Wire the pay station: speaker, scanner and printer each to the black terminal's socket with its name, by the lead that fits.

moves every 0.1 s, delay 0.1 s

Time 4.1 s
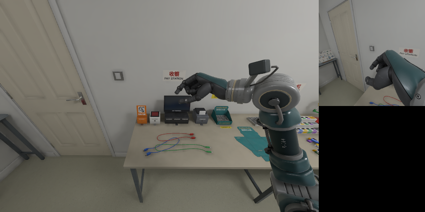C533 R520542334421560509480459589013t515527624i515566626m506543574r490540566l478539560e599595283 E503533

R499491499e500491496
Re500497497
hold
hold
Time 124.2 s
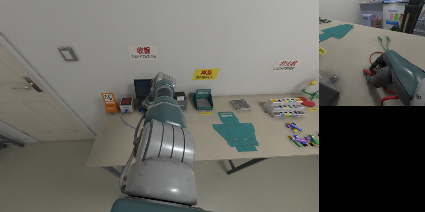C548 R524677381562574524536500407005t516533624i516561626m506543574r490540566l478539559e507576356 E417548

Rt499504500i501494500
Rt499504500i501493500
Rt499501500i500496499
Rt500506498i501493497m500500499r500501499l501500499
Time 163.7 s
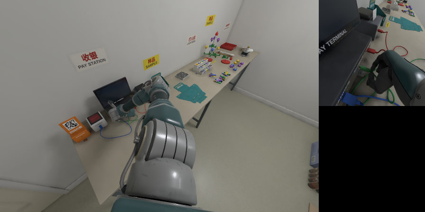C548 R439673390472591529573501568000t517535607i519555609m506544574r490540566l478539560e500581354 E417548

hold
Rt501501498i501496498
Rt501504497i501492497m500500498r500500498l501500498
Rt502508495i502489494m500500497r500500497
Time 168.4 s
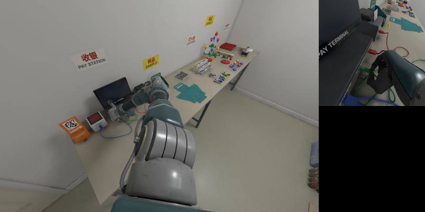C548 R438673392472591529573500568000t517537606i519553608m507545564r490542557l478541551e499582354 E417548

R502499500t500490500i498514500m500499508r500499507
R503498498t500491500
R504496496t500497500i500503500m499499503r500500502l500500502
R506488494
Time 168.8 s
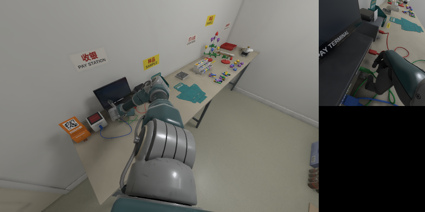C548 R439673391472591530573500568014t517526606i517567608m507543573r490540565l479539559e500581354 E417548

R508480491t500501500r500500501
R512474487
R517472482
R523471478500501500500t500501500
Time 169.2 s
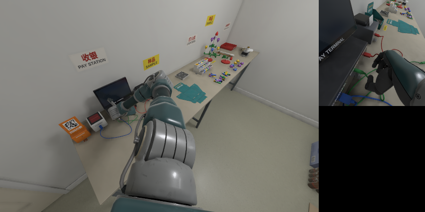C548 R443665387472591530573500569013t517527606i518567608m506543574r490540566l478539560e503575356 E417548

R526471475500503500500
R526477478500507500500
R526484484499512500500
R525490490499519500500
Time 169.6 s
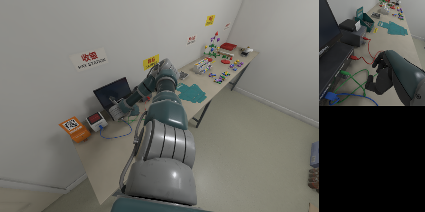C548 R453654378474591532577500563012t517528606i518567608m506543574r490540566l478539560e509563358 E417548

R525494494500523500500
R526497496500525500500
R527497497500526500500
R527497497500527500500
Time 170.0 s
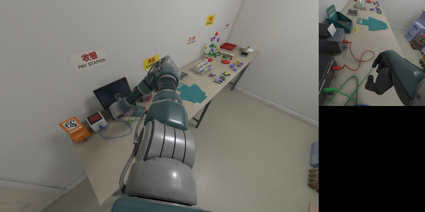C548 R465652376486591538594500534012t517528606i518567608m506543574r490540566l478539560e510560358 E417548

R527498497499527499500
R526499498499527499500
R525500499500526500500
R524502499500526500500
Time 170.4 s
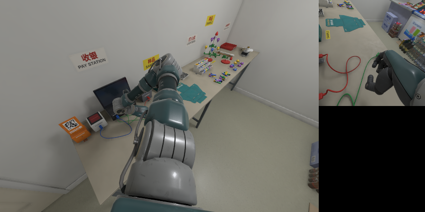C548 R476651375502591541600500495012t517528606i518567608m506543574r490540566l478539560e511558358 E417548

R524502500500526500500
R524503501500526500500
R524504502500526500500
R523506502499526500500
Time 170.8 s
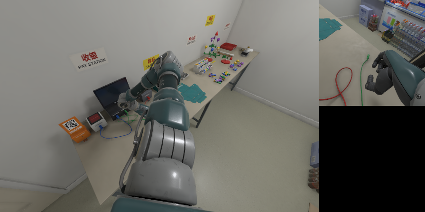C548 R487652376517591537591500458012t517528606i518567608m506543574r490540566l478539560e512555358 E417548

R522507503499526500500
R521509504500526500500
R521510505500526500500
R521511505500526500500
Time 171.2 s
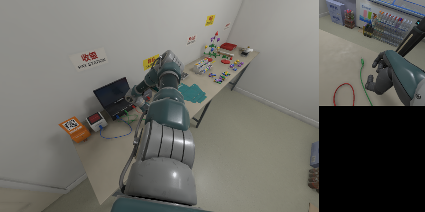C548 R496656377530591528568500427012t517528606i518567608m506543574r490540566l478539560e512555358 E417548

R520511506500526500500
R520512507500526500500
R520514507500526500500
R520514507500526500500
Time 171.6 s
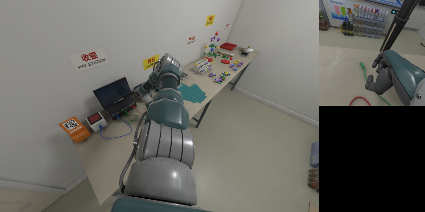C548 R505661380538591514535500406012t517528606i518567608m506543574r490540566l478539560e512557358 E417548

R519514507500526500500
R517513506500523500500
R515512505500519500500
R510508503501514500500
